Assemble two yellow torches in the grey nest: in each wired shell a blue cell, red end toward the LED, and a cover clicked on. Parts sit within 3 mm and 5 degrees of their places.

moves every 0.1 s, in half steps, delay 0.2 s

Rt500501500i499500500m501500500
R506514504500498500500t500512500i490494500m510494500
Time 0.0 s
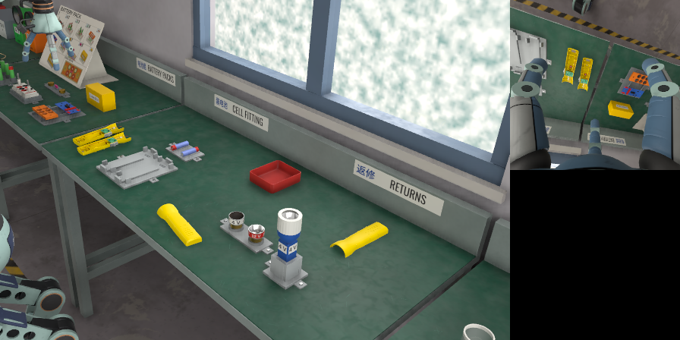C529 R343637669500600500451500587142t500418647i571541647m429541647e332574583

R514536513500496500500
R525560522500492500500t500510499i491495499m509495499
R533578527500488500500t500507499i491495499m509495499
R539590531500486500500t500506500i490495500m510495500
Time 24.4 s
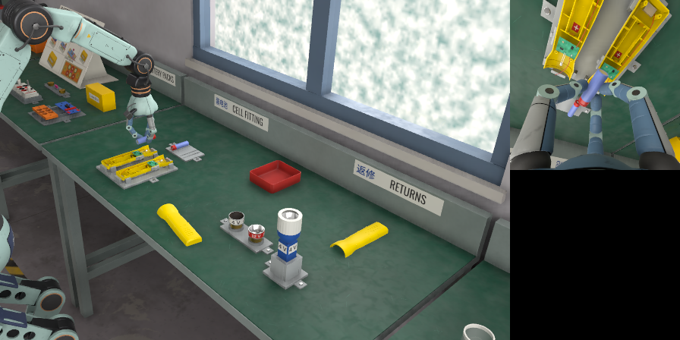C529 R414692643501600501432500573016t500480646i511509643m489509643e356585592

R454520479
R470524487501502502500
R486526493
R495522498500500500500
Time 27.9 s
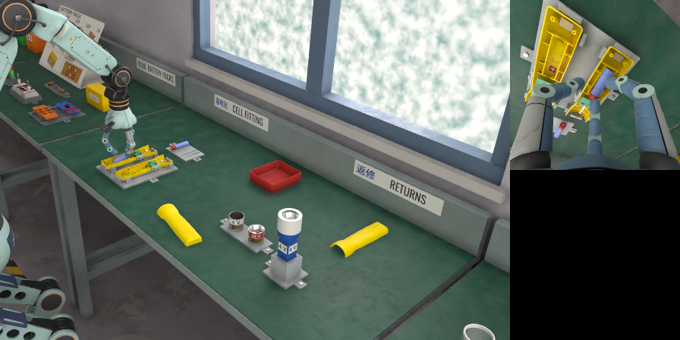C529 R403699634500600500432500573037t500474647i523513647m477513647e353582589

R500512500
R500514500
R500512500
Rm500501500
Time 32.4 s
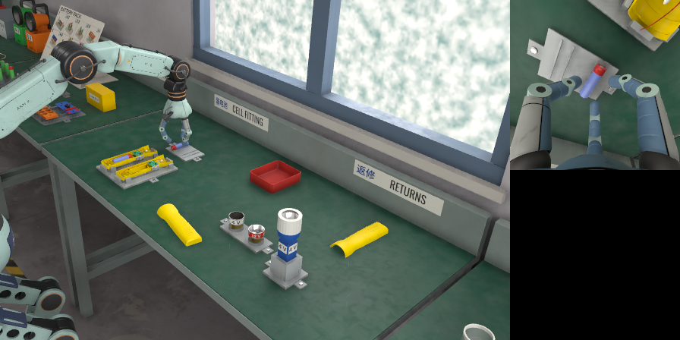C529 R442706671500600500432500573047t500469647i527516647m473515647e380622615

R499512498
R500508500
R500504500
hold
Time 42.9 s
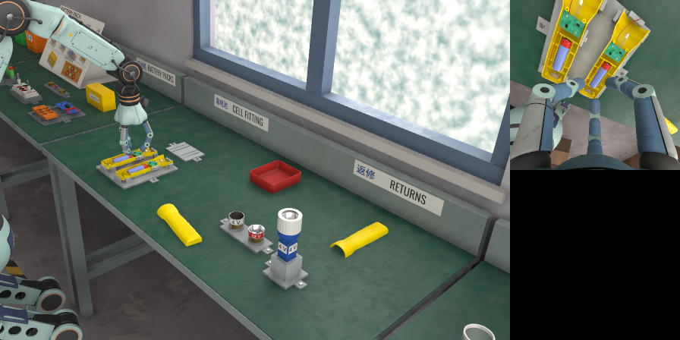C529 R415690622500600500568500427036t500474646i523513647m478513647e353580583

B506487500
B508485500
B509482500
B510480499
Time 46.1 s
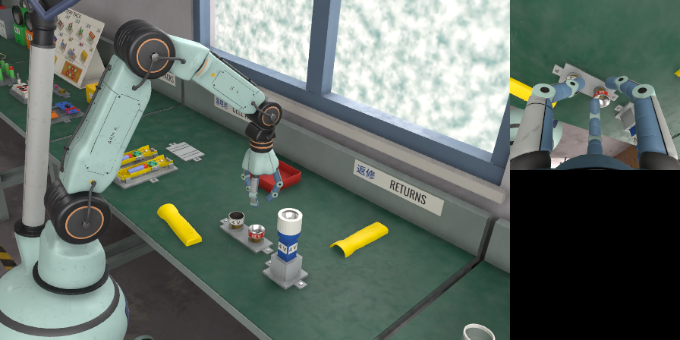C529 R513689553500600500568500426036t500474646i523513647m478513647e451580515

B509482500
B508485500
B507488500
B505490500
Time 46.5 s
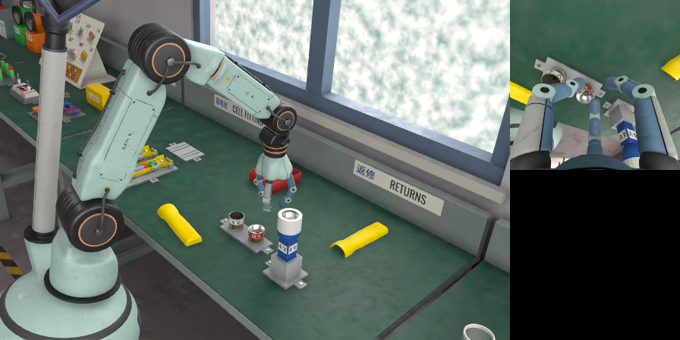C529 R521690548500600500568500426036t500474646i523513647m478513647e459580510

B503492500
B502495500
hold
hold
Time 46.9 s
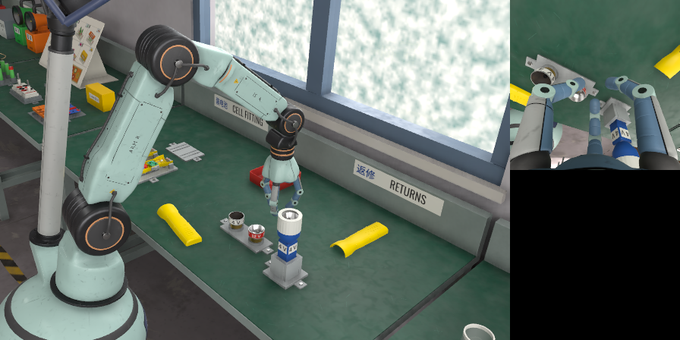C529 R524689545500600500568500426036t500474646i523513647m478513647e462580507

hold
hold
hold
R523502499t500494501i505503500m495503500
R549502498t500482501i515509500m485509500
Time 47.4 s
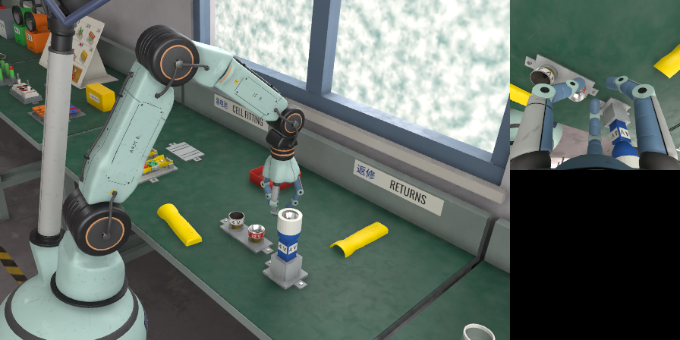C529 R524689546500600500568500426036t500474646i523513647m478513647e462580508

R574504499500502500500t500478500i519511500m481511500
R591504498500504500500
R597504497i508504499
R600504498499502498500
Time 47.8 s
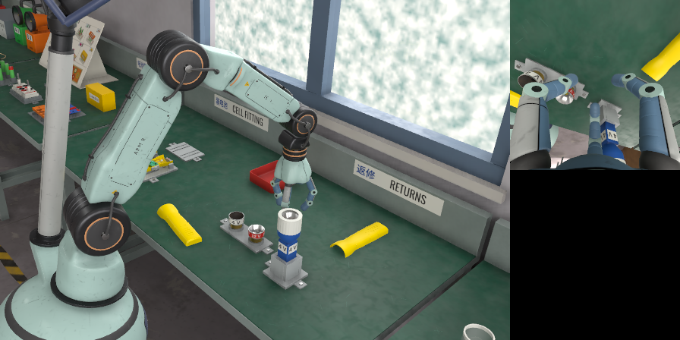C529 R536690545500600500567500426071t500455647i537522647m463521647e472586510

R600504498499504498500
R600504498
R594506496499502498500
R591506498499502498500
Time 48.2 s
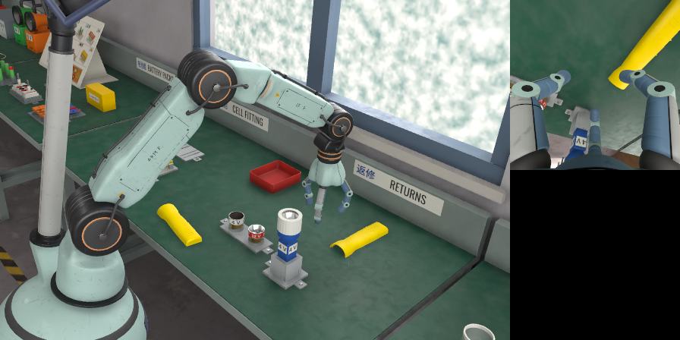C529 R558690545499600500565500424081t500451647i542524646m458524647e486599514

R578510499
R563518499502502499500
R548522499
R534528498
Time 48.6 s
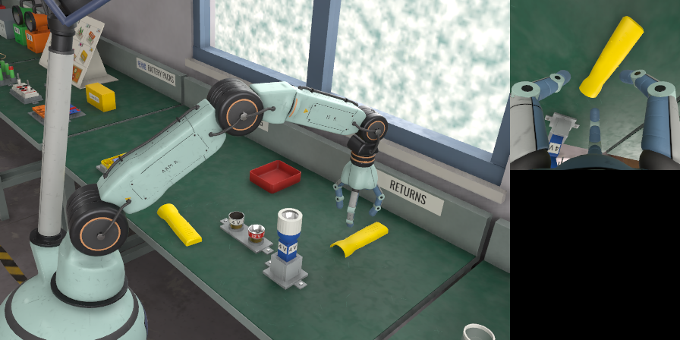C529 R577692545499600500564500423081t500451647i543524646m458524647e499615515

R520530500
R509528501
R504520500499500498500
R500514500
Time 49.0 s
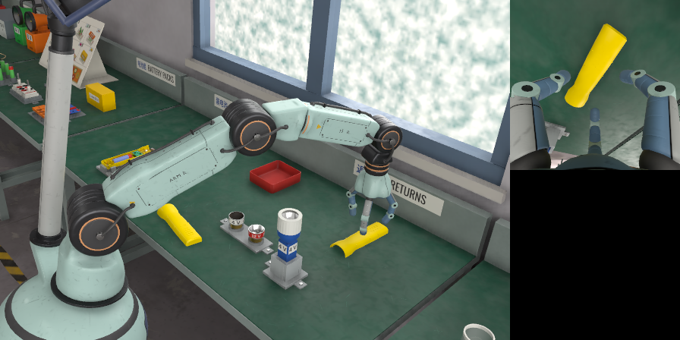C529 R583699544499600500564501423081t500451647i543524646m458524647e503622516

R498510501
R500506500
hold
hold
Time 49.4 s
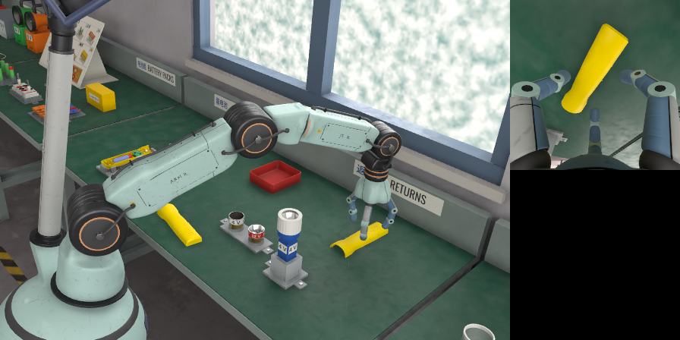C529 R583701544500600500564500423081t500451647i543524646m458524647e503623516

hold
R499516498
R498532496
R499534498
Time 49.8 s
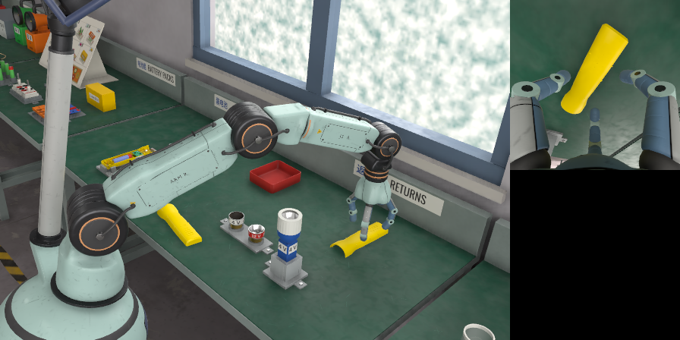C529 R583703544500600500564500423081t500451647i543524646m458524647e504623516

R500528500
R500520500
R500512500
R500508500
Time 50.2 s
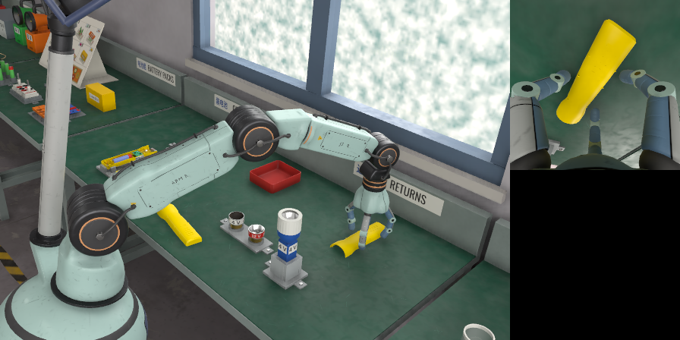C529 R583709544500600500564500423081t500451647i543524646m458524647e504625516

R500506500
hold
hold
Rt500506500i495497500m505497500
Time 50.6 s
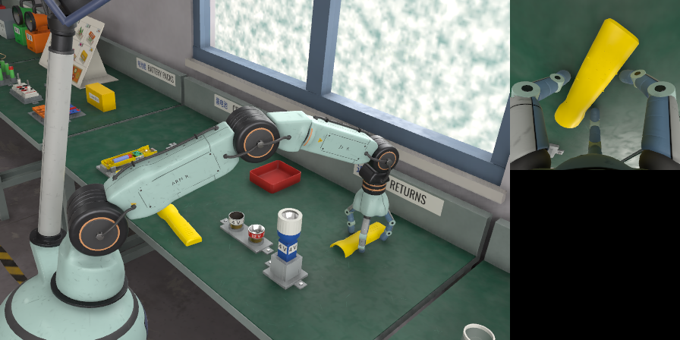C529 R583711544500600500564500423082t500451647i543524646m458524647e505625516

Rt500512500i489494500m510494500
Rt500512500m511494500
Rt500507500m507496500
Rt500503499i495497499m505497499
Rt500507498i492494498m509495497
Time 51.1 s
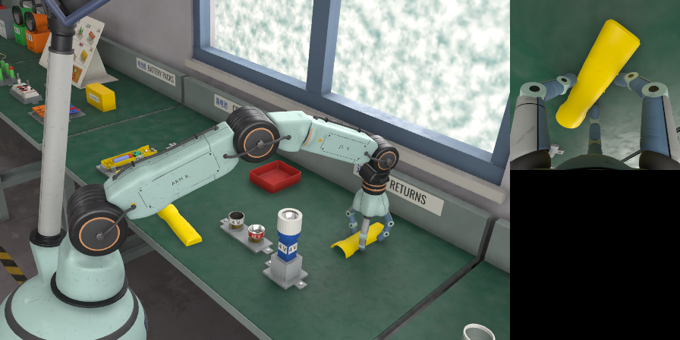C529 R583710544500600500564500423062t500462647i534520647m466520647e505625516

Rt500510497i489492496m512493496
Ri490493497m509494497
Rt500512497i489493497m510493497
Ri491493498
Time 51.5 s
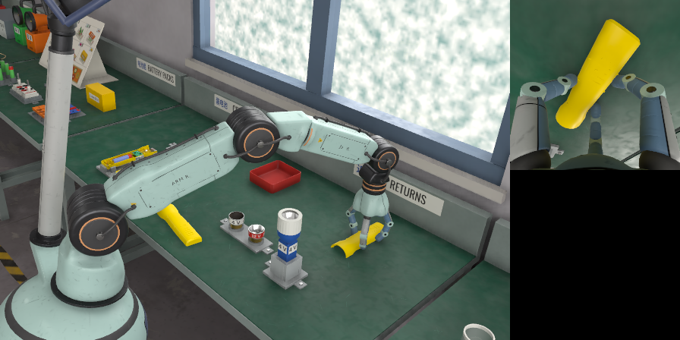C529 R583711544500600500564500423054t500462646i528518645m472519645e505625516

hold
R500496500
R500474500m505493498
R500450500
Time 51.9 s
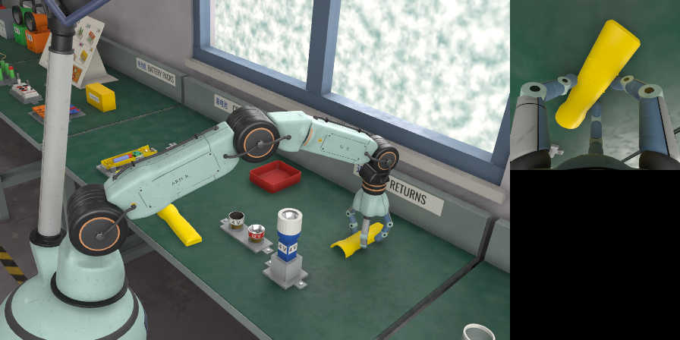C529 R583710544500600500564500423051t500463646i526518645m474518645e505625516

R496438502500498500500
R491438504500494500500
R484444509500490500500
R478452514500488500500i494491497
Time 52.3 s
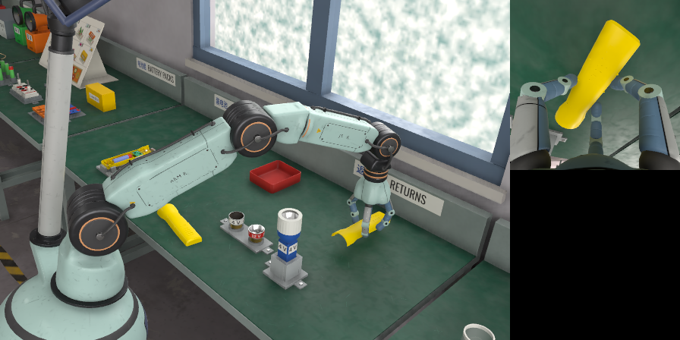C529 R582698544500600500565500424051t500463646i526518645m474518645e502620515

R469462518500486500500
R461470521501484502500
R453482527501480502500
R442490532498476501500
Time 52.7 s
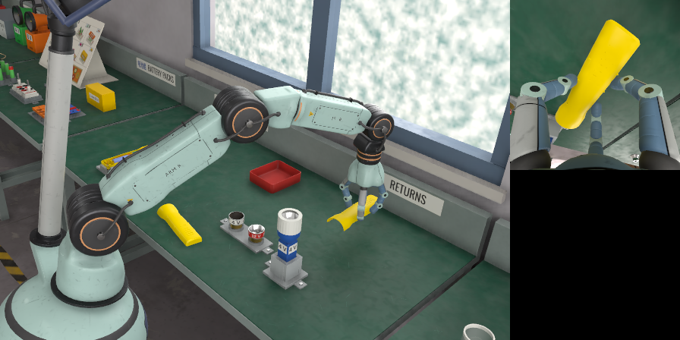C529 R576689548500600500573500432051t500462646i526518645m474518645e496612516

R421496543498468501500
R403498553500460500500
R393498559500450500500
R385498563501444502500m504492498
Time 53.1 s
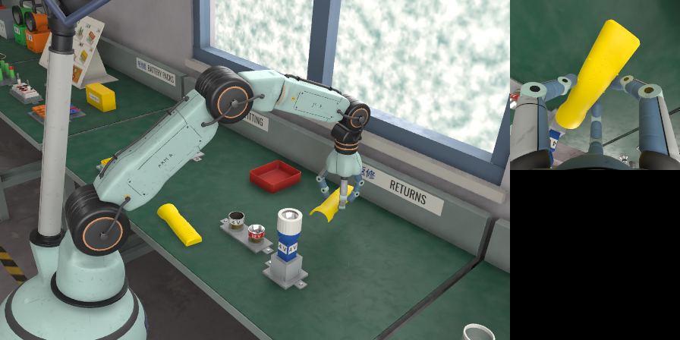C529 R559688557500600500587499451051t500462646i526518645m474518645e486600518

R385500563499440503500
R385500563499436503500
R385500563501434502500i495490497
R385498563501432502500
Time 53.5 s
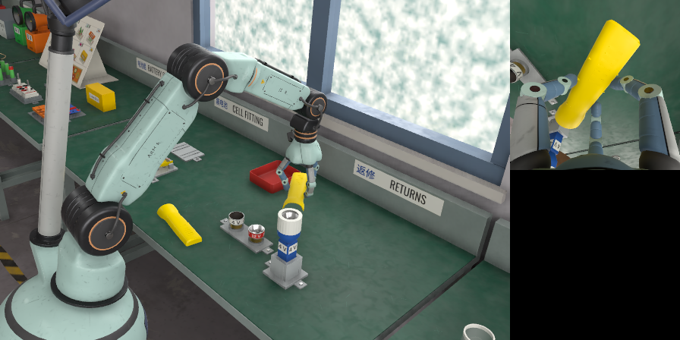C529 R534688571500600499600500495051t500462646i526518645m474517645e472591521

R387498562501434502500
R387500562501432502500
R391500560499432503500
R391500560499432503500
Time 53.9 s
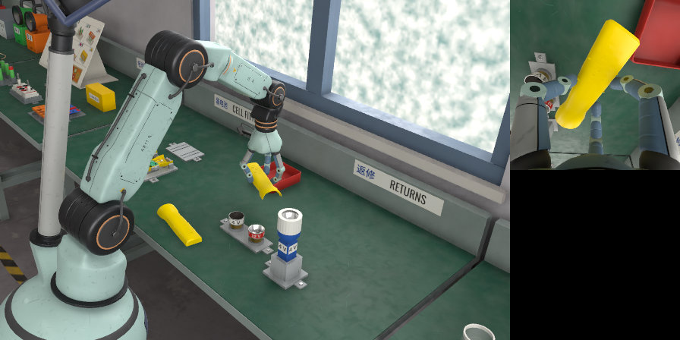C529 R508688585500600500589500546051t500462646i526518645m474517645e462586523

R391500560501432502500
R389500561501432502500
R389500561501430502500
R389500561501432502500
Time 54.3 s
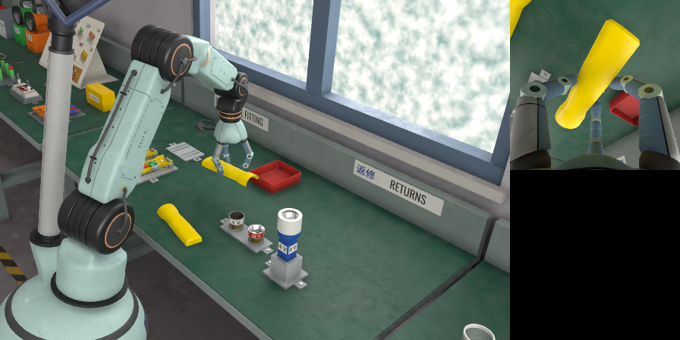C529 R484688598500600499553501585051t500462646i526518645m474517645e455585528

R387500562501434502500
R385500563501434502500
R384500563499436503500
R384500563498440501500
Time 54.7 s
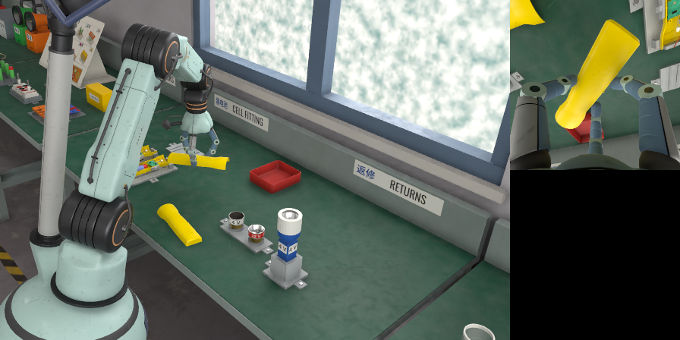C529 R459688611500600499504501600051t500462646i526518645m474517645e447587535

R384500563501442502500i496490497m503492498
R384502563501446502500
R387502562501452502500
R389502561501456502500
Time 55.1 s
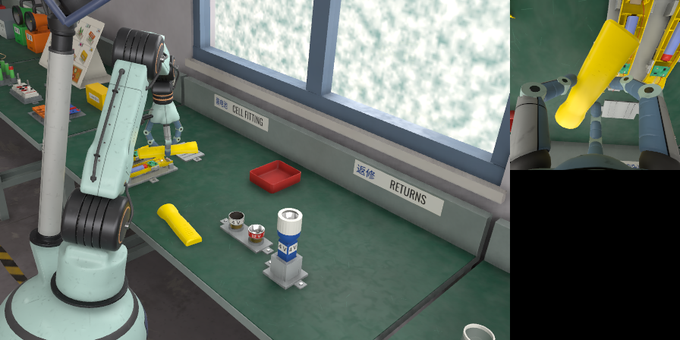C529 R433688625501600498460502592051t500462646i527517645m474517645e437593546

R401502554501464502500
R417506545501474502500
R436512534503484501500
R453520527503492501500
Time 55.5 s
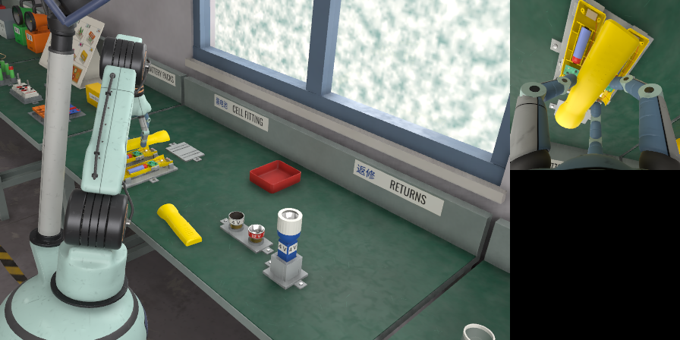C529 R411689637501600498436502577051t500462646i527517645m474517645e426602557

R470526517
R482530510
R493524503
R498516501500500500500
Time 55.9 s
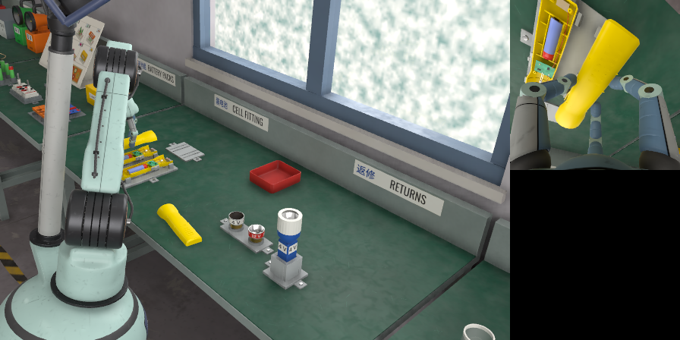C529 R403694642500600499433501575051t500462646i527517645m474517645e422608561

R502512499
R502508499
Rm502492499
R500500500
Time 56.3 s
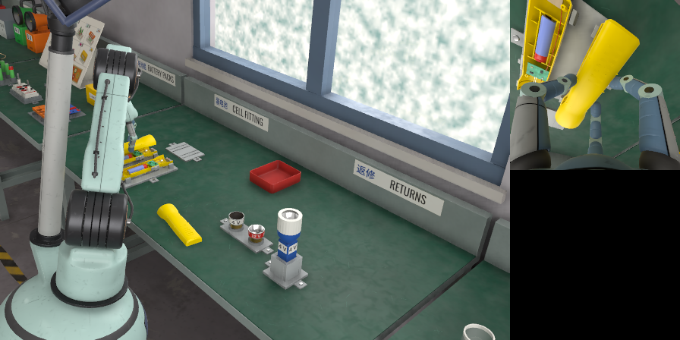C529 R403697642500600499433501575051t500462646i527517645m474517645e422609562

hold
hold
R500514500501500497500
R500526500502500495500
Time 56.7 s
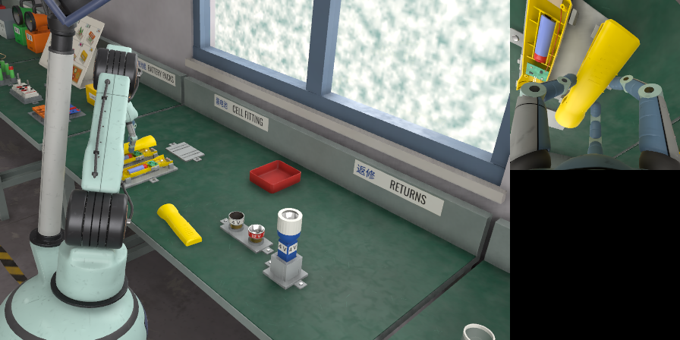C529 R403697642500600499433501575051t500462646i526517645m474517645e422609562

R498524501
R498516501
R500510500
R500508500
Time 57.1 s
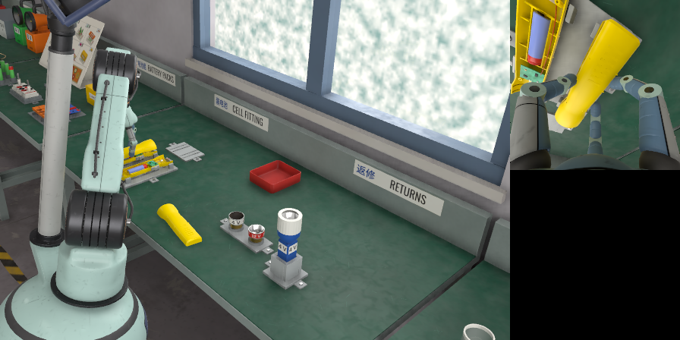C529 R403702642503600500433502575051t500462646i526517645m474517645e421610563

Ri497490498
R500502500499500498500
hold
hold
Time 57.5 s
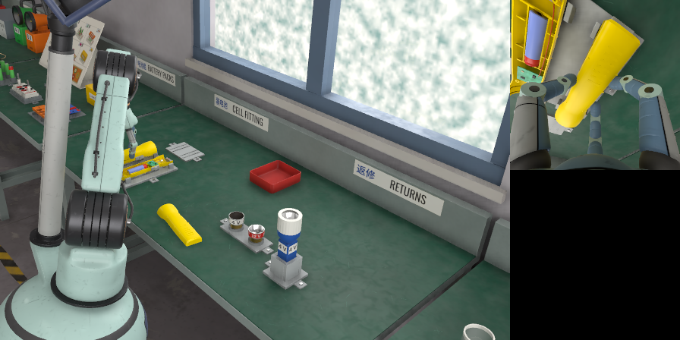C529 R403702642503600499433502575051t500461646i526517645m474516645e421611563

R500506500t500517495i495488497m505491497
R500508500t500523492i487483493m513486493
R500512500t500525492i486482492m515485492
R500516500t500523493m514485493
R500520500m512485494
R500522500
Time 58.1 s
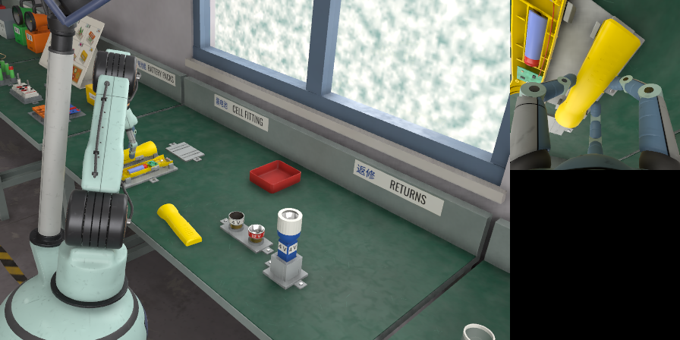C529 R403703642503600499434503575048t500462646i525517644m476516644e421611563

R500526500i483488493m516488493
R500528500
R500526500
hold
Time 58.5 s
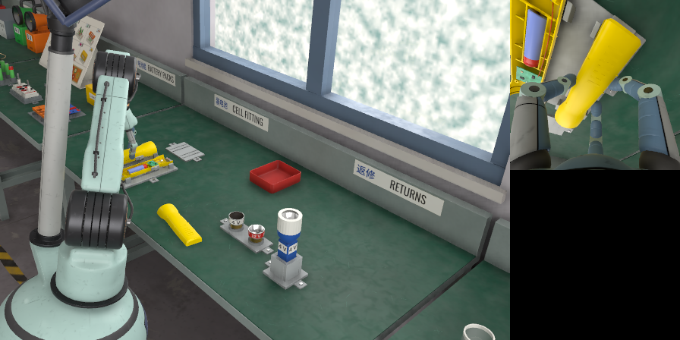C529 R404704642504600499434503575046t500462646i521517644m478517644e421611564

hold
R498512501
R498500501
R498496501
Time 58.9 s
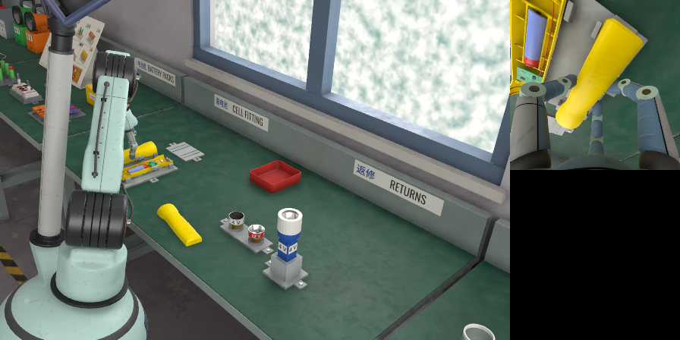C529 R404703642505600499434504575045t500463646i519518643m479518644e420611564

R498494501
R499492498
hold
R498496501
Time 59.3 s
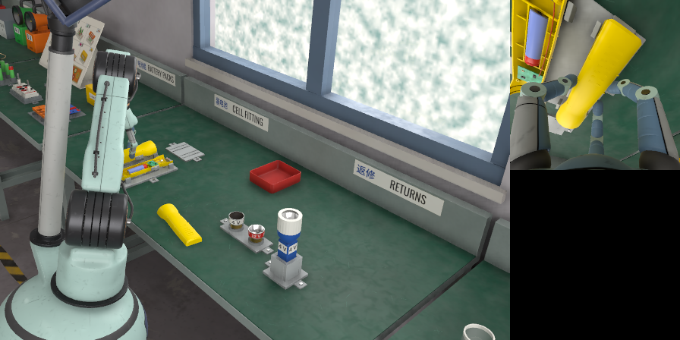C529 R403702642504600499434503575044t500463646i519518644m479518644e421611563

hold
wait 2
R502502499
R502504499
R500506500
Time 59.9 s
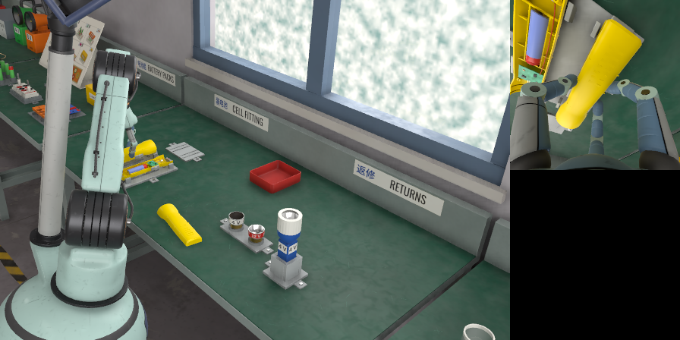C529 R403702642504600499433503575044t500463646i519518644m480518644e421611563

R500506500
hold
hold
Rt500511497i494493497m507493497
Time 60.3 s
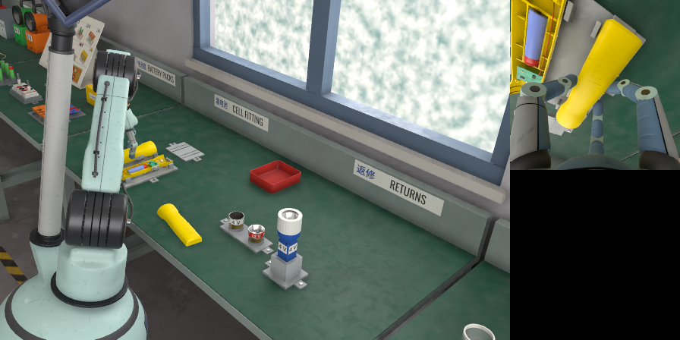C529 R403703642503600499433503575044t500463646i519518644m480518644e421611563

R500500500t500499500i499500500m501500500
R500498500t500498500i502501500m498501500
R500494500t500496500i504502500m496502500
R500472500t500490500i515506501m485506501
R500448500t500489500i519505502m483505502
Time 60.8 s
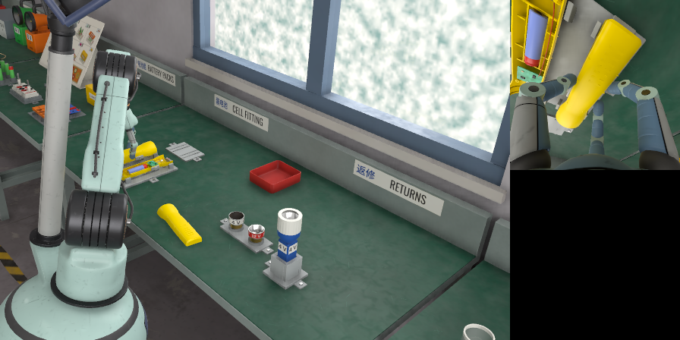C529 R403703642503600499433503575048t500460646i519519644m479519644e421611563

R500438500t500495500m486503502
R500444500t500501500i509501501m492501501
R500466500i504500501
Rm498500500
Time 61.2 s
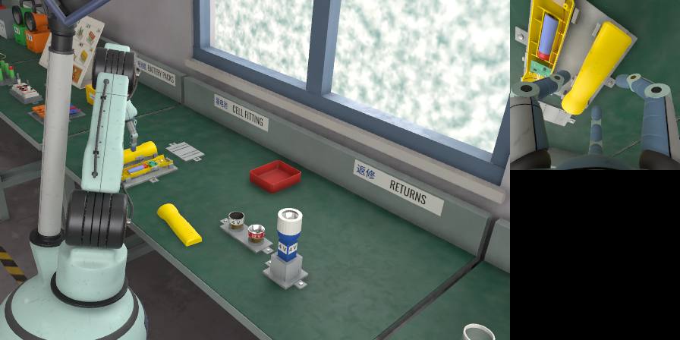C529 R403692642503600499433503575076t500451646i537524646m462524646e421607561

hold
hold
hold
B499500500
B494495500
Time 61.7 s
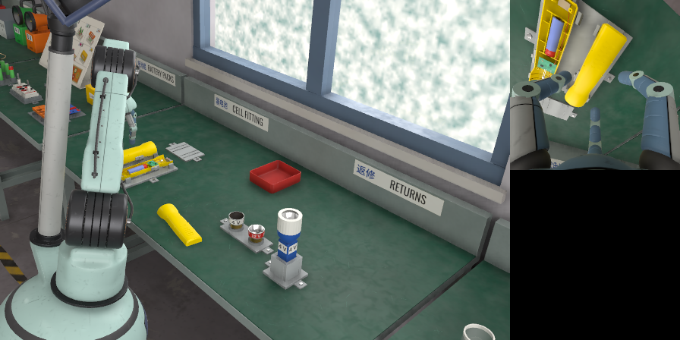C529 R403689642503600499433503575077t500453646i540524647m460524646e421607560

B485487500
B477479499
B473475499
B475477499
